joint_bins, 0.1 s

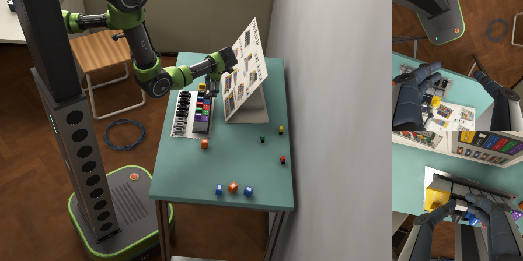R joints -6 5 80 42 -80 109, 469 -99 93, -17 6 -98, -26 -97 -1, 15, tips 0 -10 145, 12 23 147, -12 21 147. L joints -39 -31 130 -37 -104 -82, 257 154 199, 2 -7 -100, 40 91 -5, 61, tips 0 39 146, 12 -39 147, -12 -39 147. Torso joints 827. Base. Camera -328 -1217 1303, 37 57 -73, 84 -54 1

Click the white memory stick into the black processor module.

128 128 128 128 128 128 0 128 128 128 128 128 128 128 128 128 128 128 128 128 128 128 123 128 128 128 128 128 128 128 128 128 128 128 128 128
